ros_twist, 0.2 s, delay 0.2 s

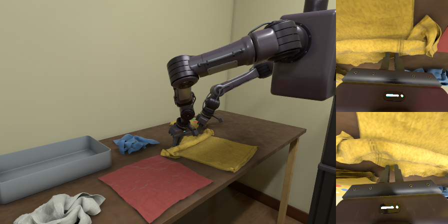R 581 -48 827, 34 17 -93, -45 89 -1, 13. L 548 168 826, 37 -5 -93, 12 99 0, 14. Base. Camera -195 935 1271, 70 -67 -25, -69 -73 2

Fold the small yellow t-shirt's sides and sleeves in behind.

right_twist: {linear: {x: 0.029, y: 0.004, z: -0.024}, angular: {x: 0.00, y: 0.00, z: 0.00}}
right_gripper: {position: 0.013}
left_twist: {linear: {x: 0.036, y: 0.004, z: -0.025}, angular: {x: 0.00, y: 0.00, z: 0.00}}
left_gripper: {position: 0.014}
cmd_vel: {linear: {x: 0.000, y: 0.000}, angular: {z: 0.00}}
